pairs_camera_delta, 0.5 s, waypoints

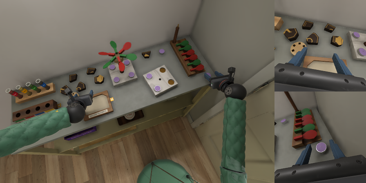R 439 -102 879, -12 -52 85, 98 -19 2, 55. L -303 15 843, -13 -39 91, 97 -24 4, 79. Base. Camera 1696, -5 -41 -91

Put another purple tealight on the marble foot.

R: position x=-1 y=+0 z=+0 rotation rx=+0.0 ry=+0.1 rz=+0.0 | L: position x=-76 y=+16 z=+21 rotation rx=-1.6 ry=-4.0 rz=-9.0 | base forward=+0 left=+0 turn_left=+0.0
